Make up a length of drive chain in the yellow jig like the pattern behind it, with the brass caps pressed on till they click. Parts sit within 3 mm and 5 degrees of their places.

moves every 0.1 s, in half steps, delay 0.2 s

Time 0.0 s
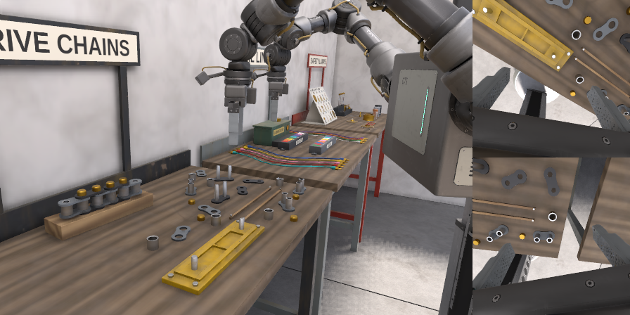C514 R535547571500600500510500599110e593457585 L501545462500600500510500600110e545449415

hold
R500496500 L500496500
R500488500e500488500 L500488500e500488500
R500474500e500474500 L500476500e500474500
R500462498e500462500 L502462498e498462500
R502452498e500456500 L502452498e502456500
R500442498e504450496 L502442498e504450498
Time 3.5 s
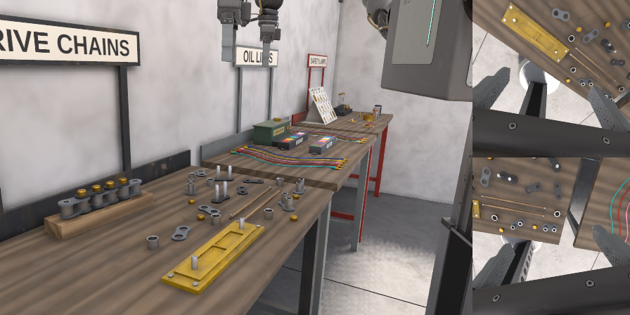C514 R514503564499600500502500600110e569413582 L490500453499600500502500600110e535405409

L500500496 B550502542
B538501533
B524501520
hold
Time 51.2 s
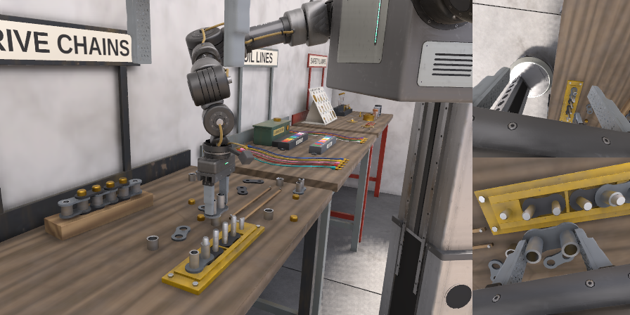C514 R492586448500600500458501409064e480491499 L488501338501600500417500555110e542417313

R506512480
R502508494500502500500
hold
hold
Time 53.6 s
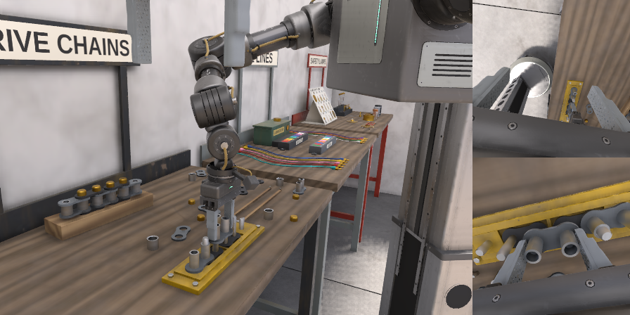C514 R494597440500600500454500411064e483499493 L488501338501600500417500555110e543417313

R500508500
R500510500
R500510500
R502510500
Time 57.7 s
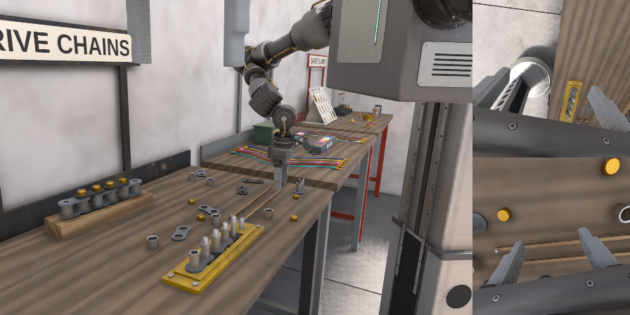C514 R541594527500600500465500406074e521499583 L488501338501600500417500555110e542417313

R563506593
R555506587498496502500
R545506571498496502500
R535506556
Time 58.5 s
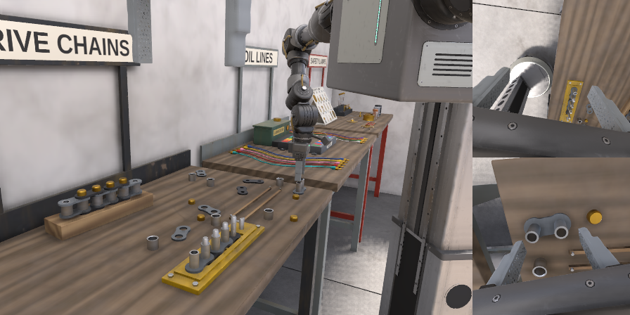C514 R560597555500600500470500405074e557480602 L488501338501600500417500555110e542417313

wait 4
R500500498
hold
hold
hold
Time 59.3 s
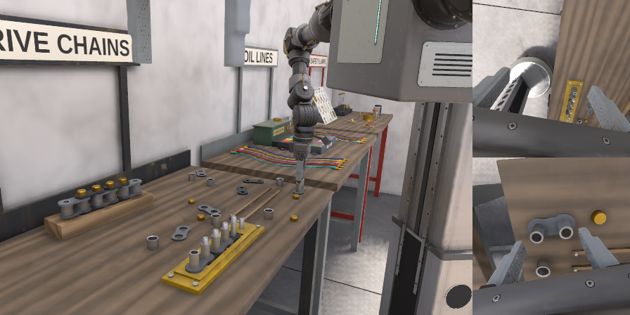C514 R560597555500600500470500405074e558480602 L488501338501600500417500555110e542417313

R500508500500504500500
R500516500500508500500
R500528498500508500500
R500536498500506500500
R500538500
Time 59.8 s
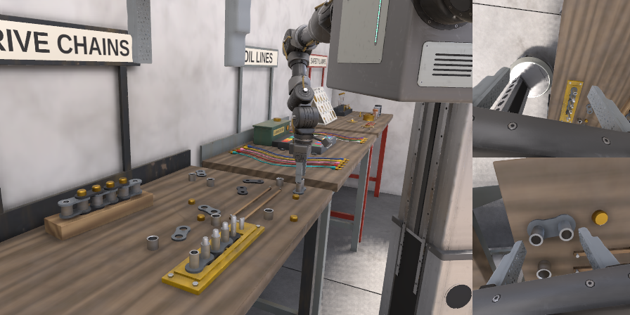C514 R560600555500600500466500406074e556482601 L488501338501600500417500555110e542417313

R500534500
R500526500
R500516500
R502508500
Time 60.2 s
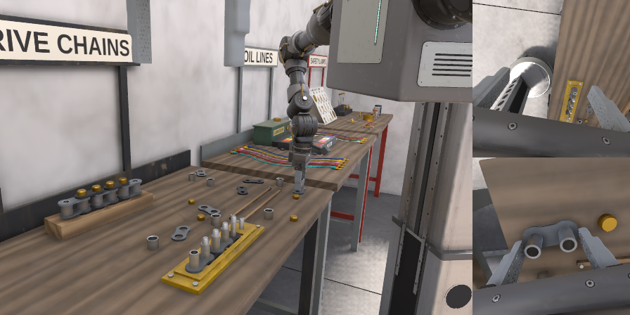C514 R560607555500600500465500406074e553488600 L488501338501600500417500555110e542417313

hold
hold
R500500500500502500460
R500500500500502500460
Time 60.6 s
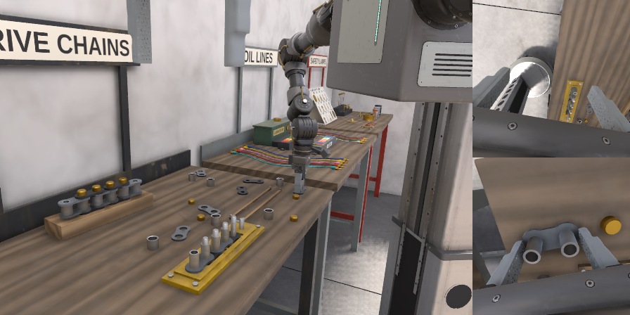C514 R560608555500600500465500406074e553489599 L488501338501600500417500555110e542417313

R500500500500500500460
R500498500500498500490
R500498500500500500490
R500498500500500500490
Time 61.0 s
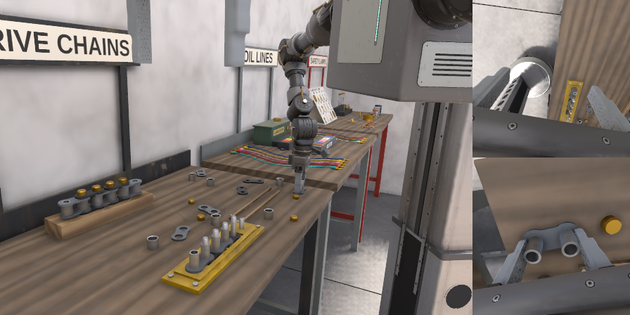C514 R560608555500600500465500406064e553489599 L488501338501600500417500555110e542417313

hold
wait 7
R500482500
R498464496
R486452484
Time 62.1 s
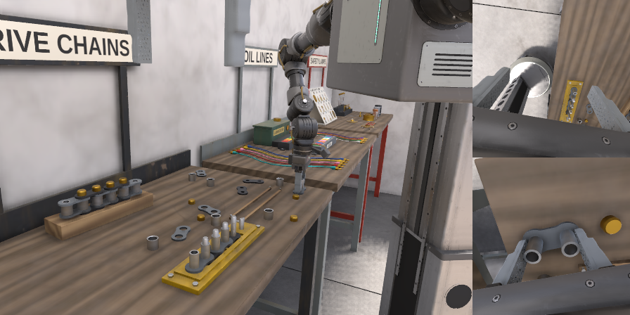C514 R560607555500600500465500406064e553488600 L488501338501600500417500555110e542417313

R474450464500502500500
R455460439500504498500
R439474419
R427486407500502500500
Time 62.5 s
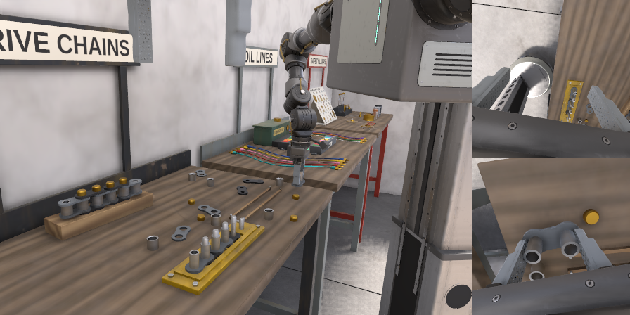C514 R556597549500600500463500407064e552485600 L488501338500600500417500555110e542417313

R425488405500504500500e371566434
R427488403500504500500e351560412
R431486401500504500500e341548388
R445486395
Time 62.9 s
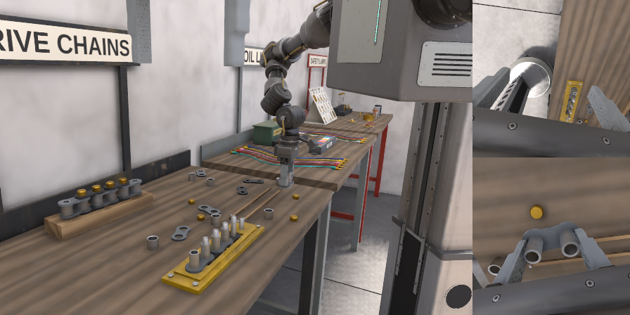C514 R541595530500600499461499408064e529498588 L488501338501600500417500555110e542416313

R459484389502502500500
R470486384502504500500
R472486382e380504312
R474486384500504500500e402482319
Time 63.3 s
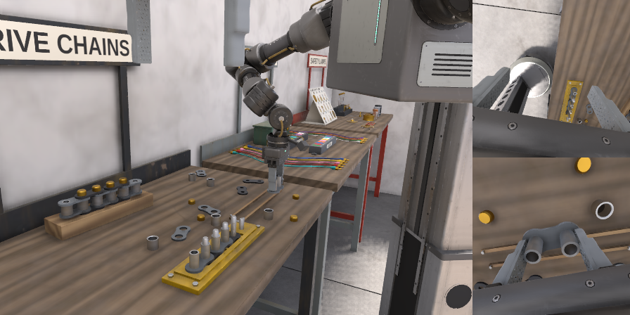C514 R532592508500600500459500409064e500505559 L488501338501600500417500555110e542417313

R476486384500504500500e426474331
R476486384e444462341
R474484384500504500500e462460357
R467484388500504500500e476462384
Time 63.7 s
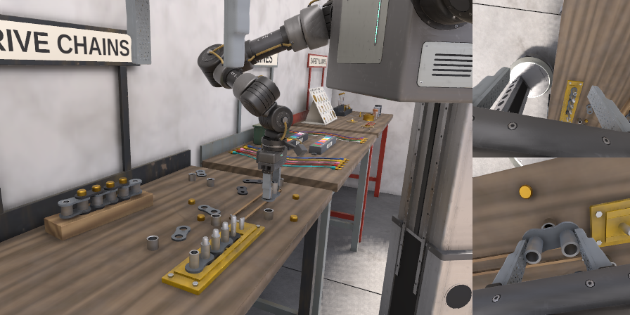C514 R526589485500600500457500410064e484501524 L488501338501600500417500555110e542416313

R459486397500504500500e487470416
R441486421498504500500e491468462
R427488447e492468494
R424496473498502500500
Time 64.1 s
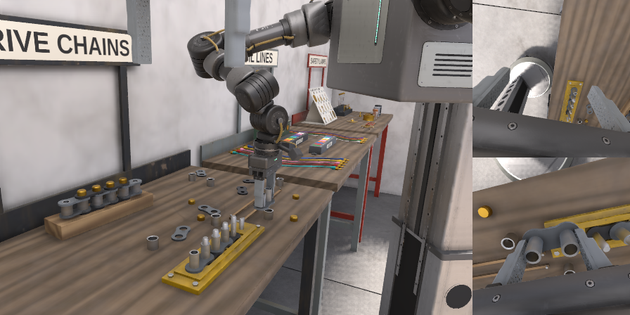C514 R518587464500600501455501411064e480494505 L488501338501600500417500555110e542417313

R436504487
R458508495
R474512498
hold
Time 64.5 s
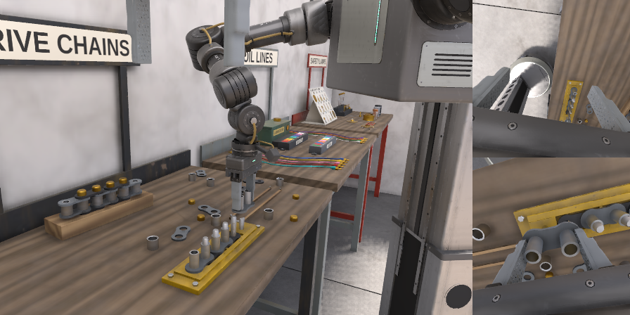C514 R505587460500600500454500411064e480490508 L488501338501600500417500555110e542417313

R498504500
hold
R500500502500502500500
hold
hold
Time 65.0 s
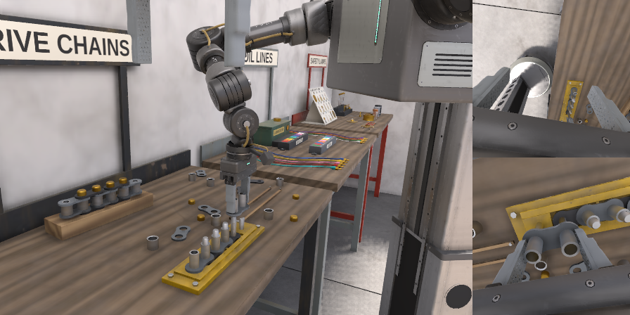C514 R504588460500600500454500411064e480491509 L488501338501600500417500555110e542417313

R502500498
R502504500
R500508500
R500510500
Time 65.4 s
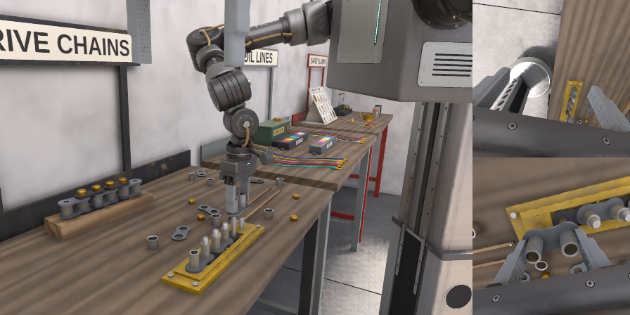C514 R504589460500600500453500412064e480492509 L488501338501600500417500555110e542417313

R500510500
R502510500
R500510500
R500510500
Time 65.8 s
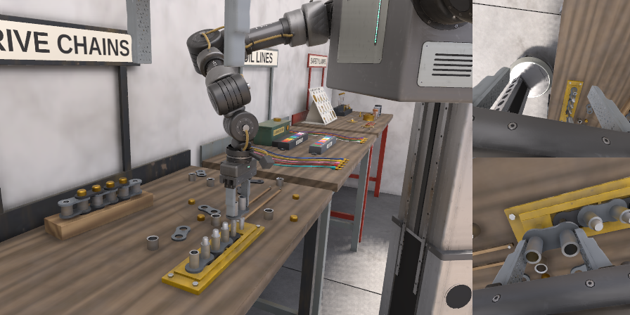C514 R504591460500600500453500412064e480494509 L488501338501600500417500555110e542417313

R500510500
R500510502
R500510500
R500510500
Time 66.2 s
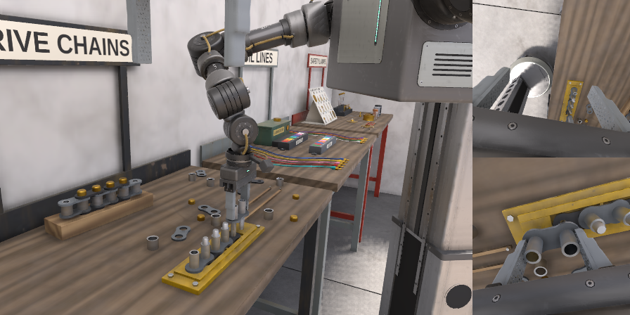C514 R504593460500600500453500412064e481495509 L488501338501600500417500555110e542417313

R500510500
R500510500
R500510500
R500510500
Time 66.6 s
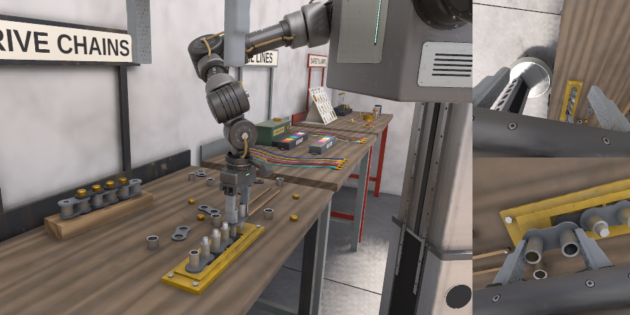C514 R504596460500600500453500412064e481497509 L488501338501600500417500555110e542417313

R500510500
R500510500500500502500
R500510500
R500510500
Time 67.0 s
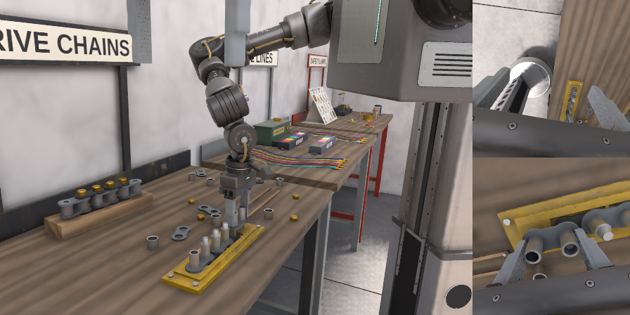C514 R504598460500600500453500412064e482499509 L488501338501600500417500555110e542417313

R500510500
R500510500
R500510500
R500510500
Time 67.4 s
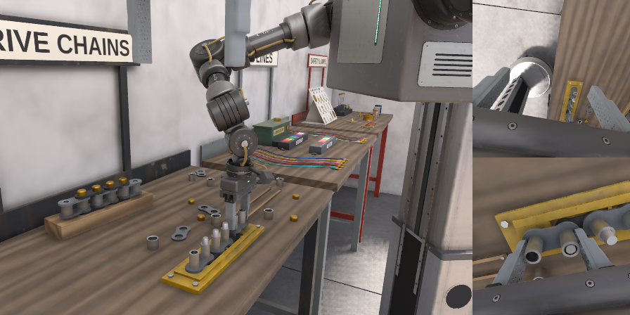C514 R504600460499600500453500412064e483500509 L488501338501600500417500555110e542417313

R500510500
R500510500
R500506500
hold
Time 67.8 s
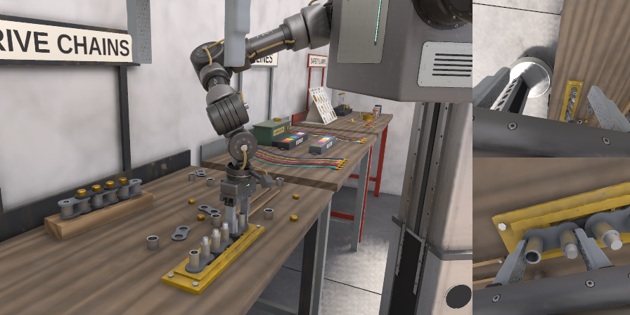C514 R504603460499600500453500412064e483502509 L488501338501600500417500555110e542417313

R500500500
hold
hold
R500500500500500500510
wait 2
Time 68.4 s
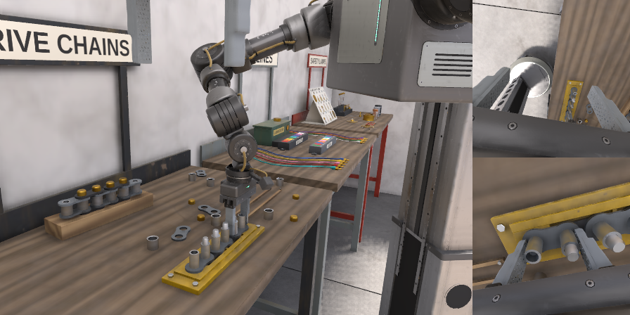C514 R504603460499600500453500412064e483503509 L488501338501600500417500555110e542417313

hold
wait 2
R500482502
R500464502
R498446502e486458498
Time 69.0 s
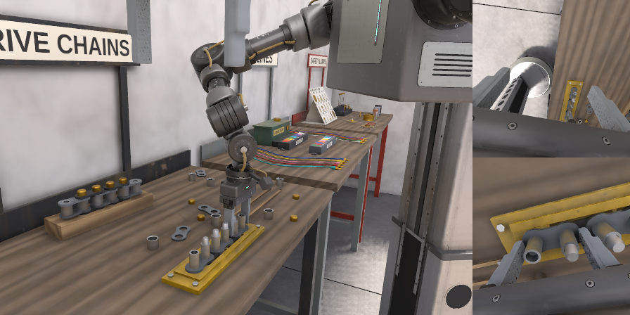C514 R504602460499600500453500412074e483502509 L488501338501600500417500555110e542417313

R500444502e486454494
R498452502500506500500
R496468504500512500466
R494482510500522498500
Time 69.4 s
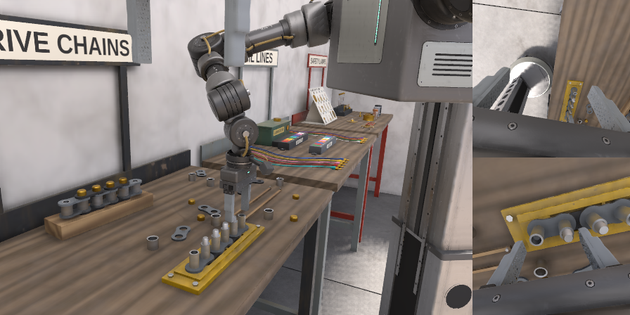C514 R504592461499600500452499412074e480494509 L488501338501600500417500555110e542417313

R490490514500530498500
R488496518500538500500
R486500520500542500500
R486504520500542500500
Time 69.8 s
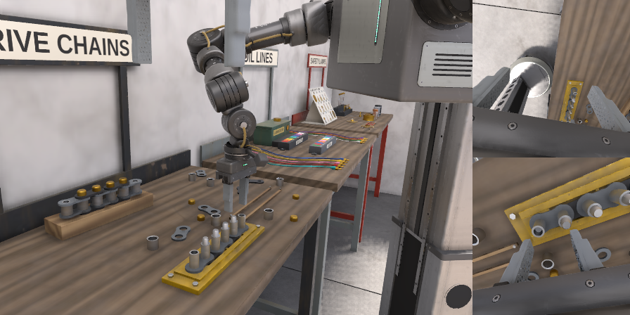C514 R502589463500600500436500423040e480492513 L488501338501600500417500555110e542417313

R486508520500542500500
R488510520500540500500
R488510520500542500500
R486510518500542500500
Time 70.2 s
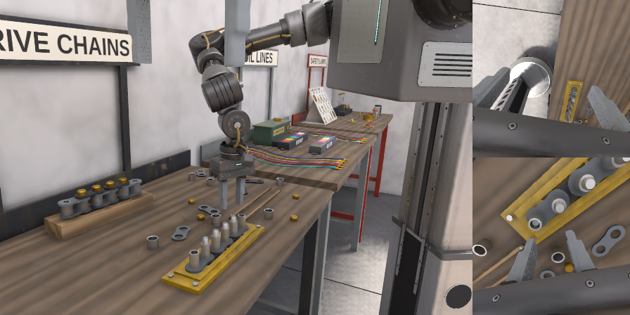C514 R499590467500600500416500445040e481494518 L488501338501600500417500555110e542417313

R486512518500542500500
R486512518500540500500
R488512518500540500500e504502518
R488512518500542500500e504502518
